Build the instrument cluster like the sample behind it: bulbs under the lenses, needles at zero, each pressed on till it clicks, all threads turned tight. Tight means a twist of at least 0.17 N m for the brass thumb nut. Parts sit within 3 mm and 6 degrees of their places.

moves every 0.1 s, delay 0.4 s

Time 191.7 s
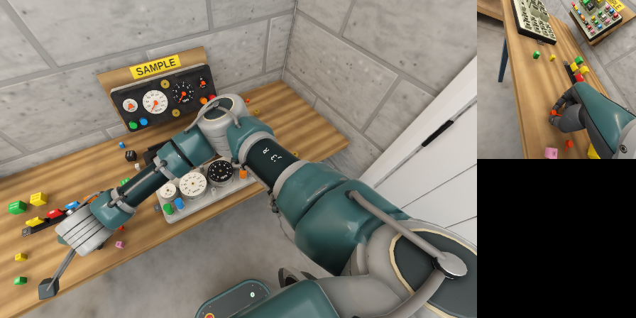C555 R403647279499600500403500526001t515537625i516561625m507544573r490540565l478539558e494577320

R516475510500479499500m500500498r500500498l500500499
R521474513499473499500e526460519
R523477514499470499500e526458516
R522481513500471499500e521462511
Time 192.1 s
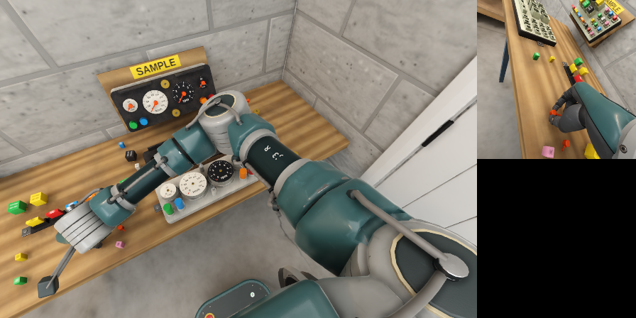C555 R404643280499600500402500519000t515537625i516560625m507544570r490541562l479540556e497573324

R520485513500472500500
R519489512499472500500
R519493512499472499500e523519506
R522497513499471499500e522534504
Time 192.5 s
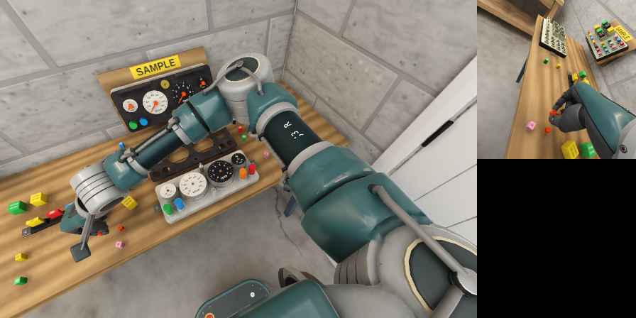C555 R413633286500600500402500480000t515537625i516560625m507544568r490541561l479540555e507556330

R524499514500468500500e518529502
R524500515500467500500e510520500
R523500515500467500500e503514499
R523500515500467500500e500508499
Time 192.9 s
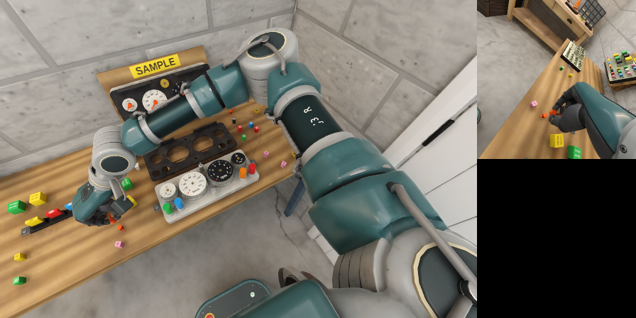C555 R421629292500600500418500442000t515537625i516560625m507544568r490541560l479540555e517560332

R524500515500467499500e497503499
R524499515500467499500
R523500516501466500500
R524502516501466500500
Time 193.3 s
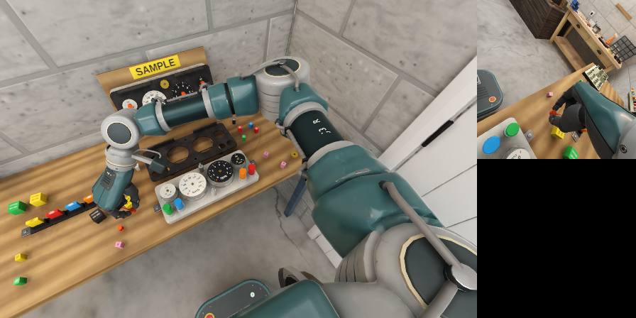C555 R432629299499600500455499411000t515537625i516560625m507544568r490541560l479540555e520567332

R524502516501467499500e492496499
R523503516501467499500e491490499
R523504516501467499500e492488500
R524504516501467499500
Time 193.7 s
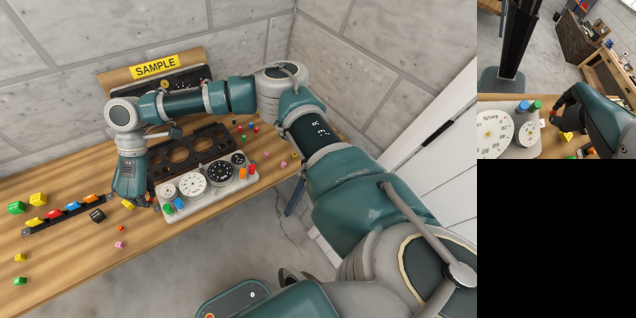C555 R442629307498600500503500400000t515537625i516560625m507544568r490541560l479540555e519567332

R524504515500467499500
R521504514500470500500
R518506512501475500500
R513506508501483499500e499497500
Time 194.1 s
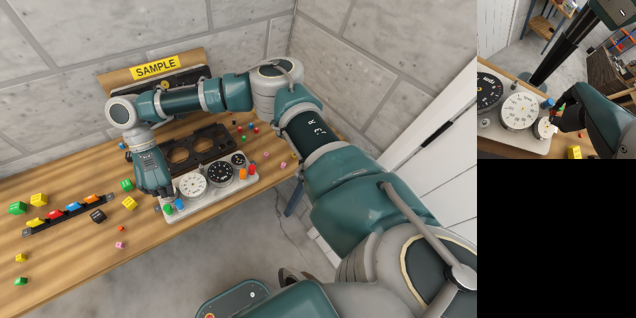C555 R453630314498600499550500413000t515537625i516560625m507544568r490541560l479540555e517563332

R507505504500490499500t501505498i500496499
R502503501
R500502499
R499500499501500500500
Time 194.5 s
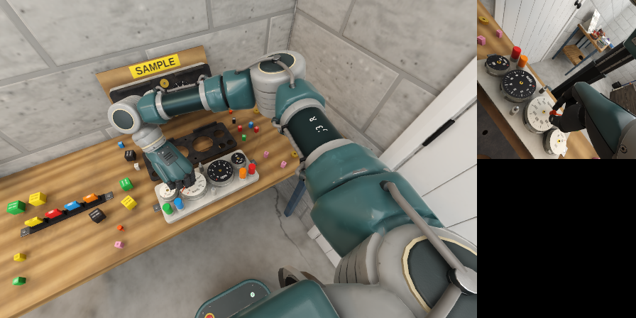C555 R462632320498600499581501441000t515537625i516560625m507544568r490541560l479540555e518562332

hold
hold
hold
hold
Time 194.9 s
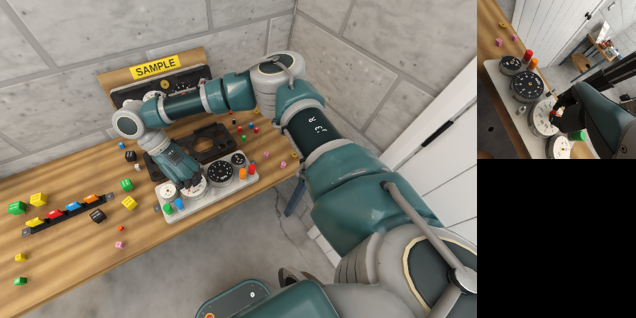C555 R463634321499600499584500446000t515537624i515561625m507544568r490541560l479540555e518563332

R499499498
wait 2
R499501498500499500500
R498502499
R498504499500499500500
R499504499500498500500
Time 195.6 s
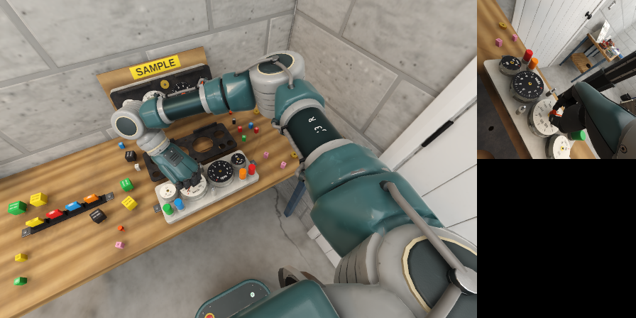C555 R463634321499600499584500446000t515537624i515561625m507544568r490541560l479540555e517563332

R499503499
R499502499
hold
hold
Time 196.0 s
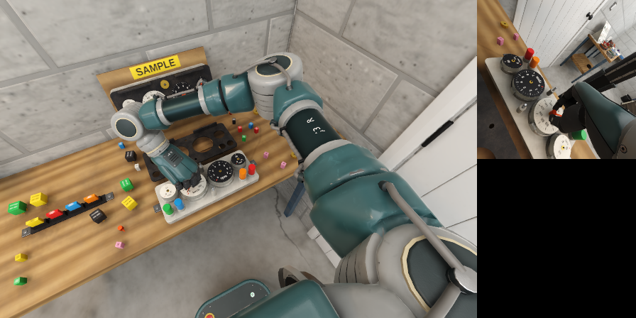C555 R462636321499600499585500448000t515537624i515561625m507544568r490541560l479540555e517564332

hold
Rt500502500i500497500
Rt499500500i500499500
Rt500499500i500501500
R500500498t500498500i500502500
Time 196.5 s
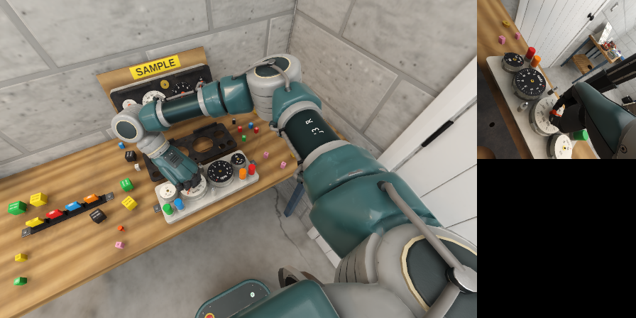C555 R462636321499600499585500448000t515537624i515561625m507544568r490541560l479540555e516564332

Rt500498500i500502500
Rt500497500i499503500
Rt500493500i499504500m500500502r500500502l500500502
Ri500502500m500499503r500500504
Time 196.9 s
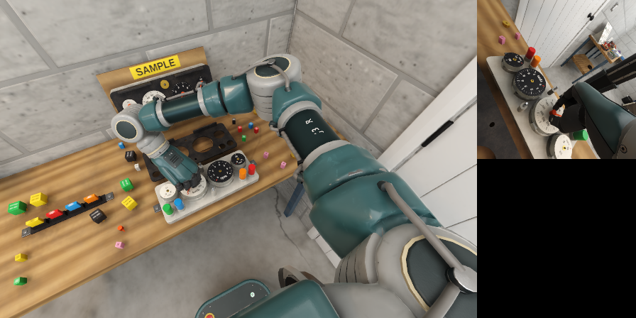C555 R462636321499600499585500448002t515536624i515562626m507544568r490541560l479540555e516564332

Rm499500505r500500504l500500503
Rm499499503
Rm500500502r500500502
Rm500500502l500500501
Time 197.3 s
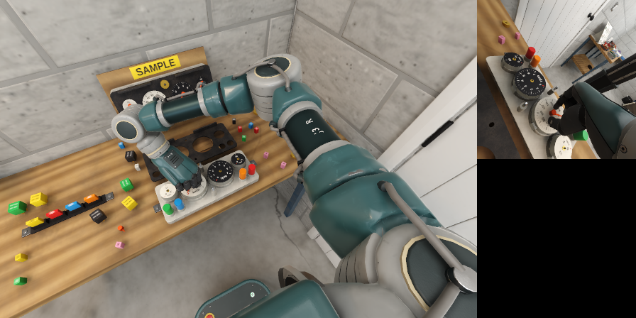C555 R462636321499600499585500448010t515530624i515566626m507544570r490541563l478540556e516564332

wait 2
R498493500l501499501
R495488501
R492490503
R490496504
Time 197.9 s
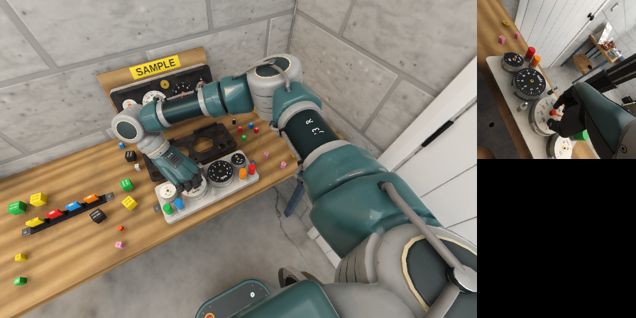C555 R462636321499600499585500448011t515528624i515566626m506543574r490541566l478540559e516564332

R493500503
R497503500
R499505499
R497507499
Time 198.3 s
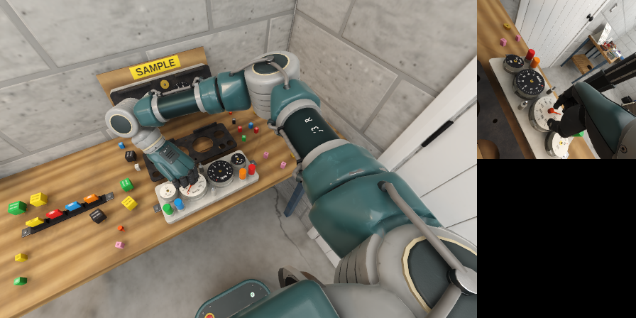C555 R459633323499600499585500448011t515528624i515566626m506543574r490541566l479539560e514563331

R496510499
R495514499
R494516498i499500500
R494518498i499499500e495506498
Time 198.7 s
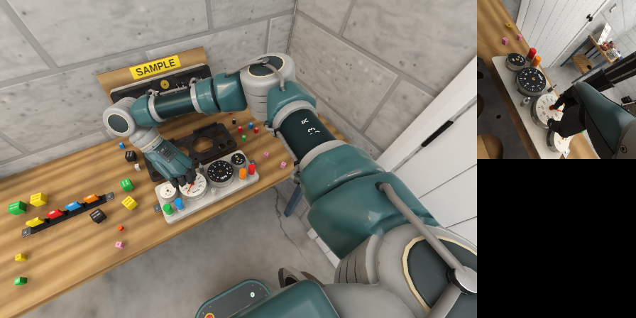C555 R458634323499600499585500448011t515528624i515566626m506543574r490541566l479539560e512564331

R494519498
Ri499497500
hold
Ri499495500
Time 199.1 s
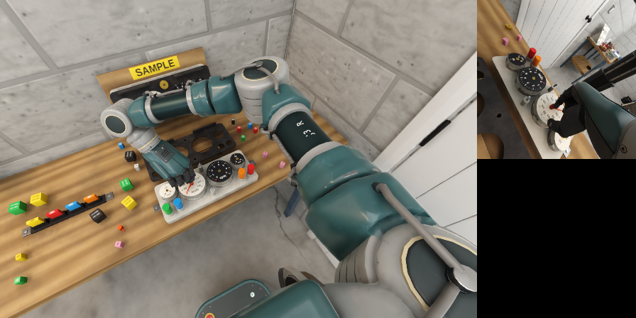C555 R457634324501600498586498448012t515528624i516568625m506543574r490541566l479539560e509564331

R496517497t500501499i499498500
R497515497501501504500t501510497i501491498m500500498r500500498l500500499
R499510497t502519494i502482495m500500497r500500497l500500497
R504503499501503504500t503528489i504471490m500500497
R509495503501507503500t504530485i506464484m500500497r500500497l501500497
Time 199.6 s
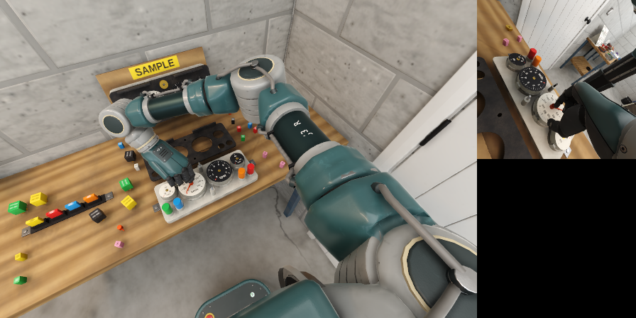C555 R456634324502600498586497448013t515528624i515569625m506543574r490541566l479539560e508564331

R519486509501515502500t498482505i498511504m500500502r500500502l500500502
R527483513501522502500t498480505i498513504m500500502r500500502
R532487517500528501500i498512504m500500502e542492507
R532490520500531500500m500500502r500500502l500500501
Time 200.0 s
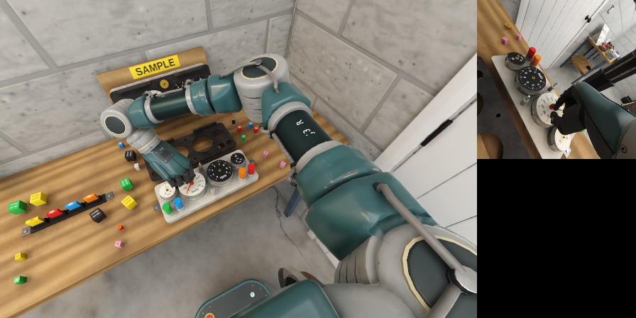C555 R460634324500600499583499444000t517546619i517555621m506543571r490540563l479539557e514563331

R531491521500532500500
R529492522500533500500
R526494522500533500500t500501500
R524495523500533500500t500501500e535499495
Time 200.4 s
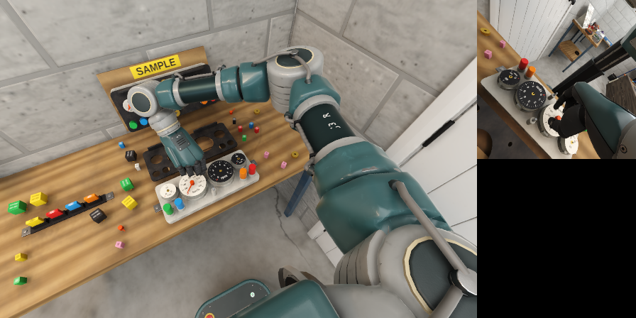C555 R470628331499600500560500420012t515527624i515567625m506543573r490540565l479539559e532560334

R522497524500532499500e531497494
R520498524501532499500e528498494
R518499524501532500500e527501493
R516499525500533500500e526501491
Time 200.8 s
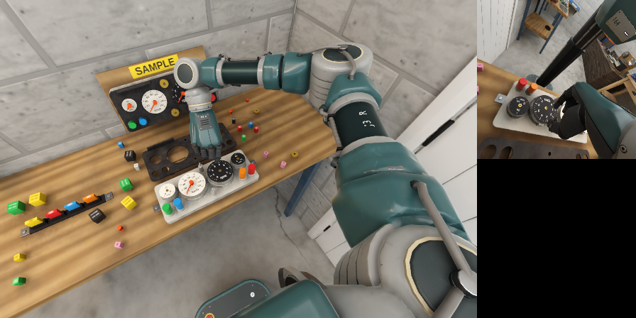C555 R482625341499600500514500401014t515527624i515568626m506543574r490540566l479539559e550560333

R514500526500533500500e520501493
R511500527501532500500
R509500526501532500500
R508500527501532500500
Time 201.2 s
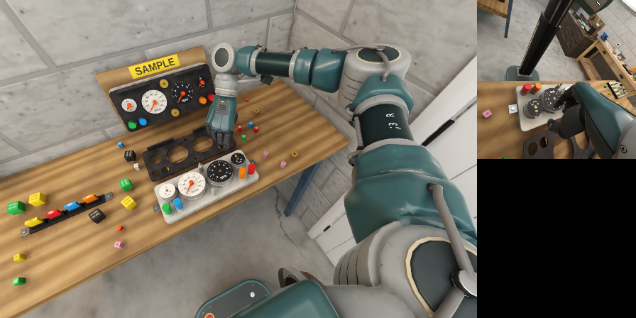C555 R491624353499600500465500406013t515527624i515568626m506543574r490540566l479539559e561559330

R505500528501532500500
R503500528501533500500e508498497
R501501529501533500500e506498498
R498502529501532501500e503498499
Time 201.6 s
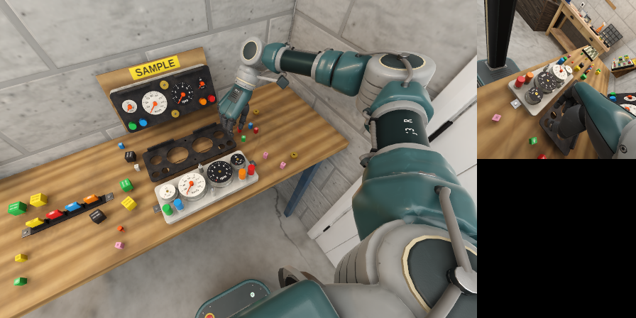C555 R496625365500600500425500434013t515527624i515568626m506543574r490540566l479539559e569561327

R496505530501532500500
R494508531501533500500
R492513530501533500500
R490515531501533500500
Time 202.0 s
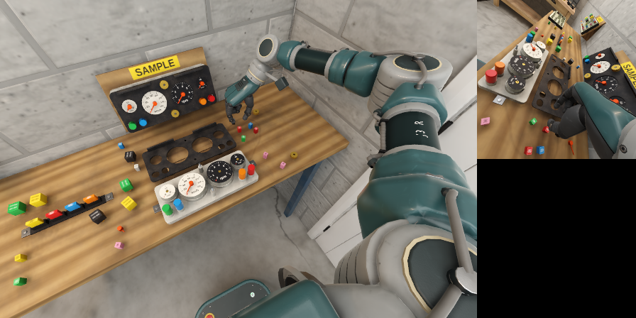C555 R497625380500600500401500484013t515527624i515568626m506543574r490540566l479539559e571559325

R487518532501532500500e477498509
R486521531501531500500
R487521527501527500500
R489520520501521500500
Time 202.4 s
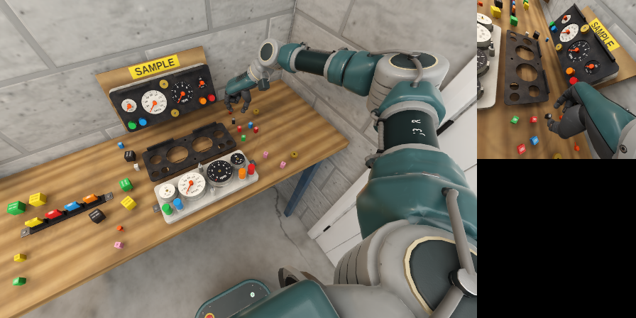C555 R494630393500600500404500528013t515527624i515568626m506543574r490540566l479539559e568559327

R493515511501512499500
R497510503501505499500
R499505499
hold
